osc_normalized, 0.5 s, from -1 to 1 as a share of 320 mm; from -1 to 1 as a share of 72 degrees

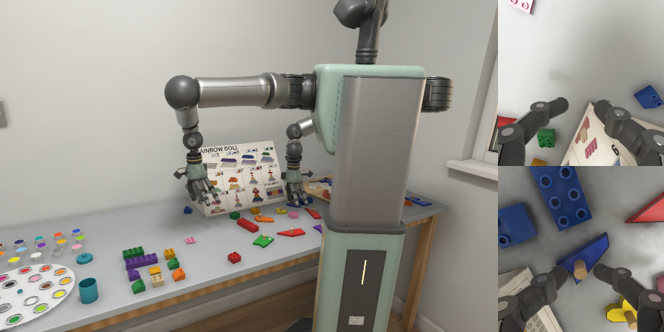R 359 159 32, -7 -3 -100, -95 -31 7, 24, tips 0 -22 145, 23 100 131, 0 20 147, -23 103 129. L 153 561 109, -4 -5 -100, 69 72 -7, 24, tips 0 22 145, 23 -102 129, 0 -20 147, -23 -102 130. Base. Camera -989 345 608, 95 1 -30, 2 -100 3

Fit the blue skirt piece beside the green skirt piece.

[0.000, -0.002, -0.007, 0.000, 0.000, 0.000, 0.63, 0.000, 0.000, 0.000, 0.000, 0.000, 0.000, 0.000, 0.000, 0.000, 0.000, 0.000, 0.000, 0.000, 0.000, 0.000, 0.000, 0.000, 0.000, 0.62, 0.000, 0.000, 0.000, 0.000, 0.000, 0.000, 0.000, 0.000, 0.000, 0.000, 0.000, 0.000, 0.000, 0.000, 0.000]
